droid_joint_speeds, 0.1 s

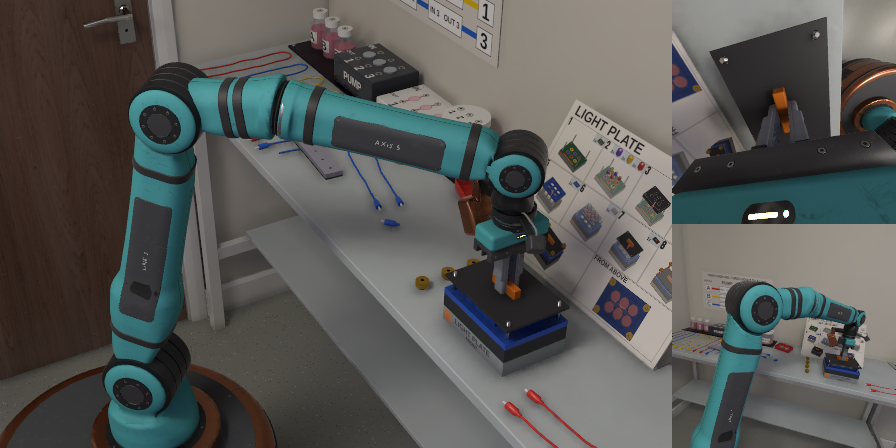R joints 36 7 91 0 81 -132, 606 -393 113, 0 0 -100, -99 -11 0, 13. Base. Camera -118 -1504 1110, 30 77 -56, 93 -37 -2

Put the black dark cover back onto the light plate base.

[0.00, 0.00, 0.01, 0.00, -0.01, 0.00, 1.00, 0.000, 0.000, 0.00]
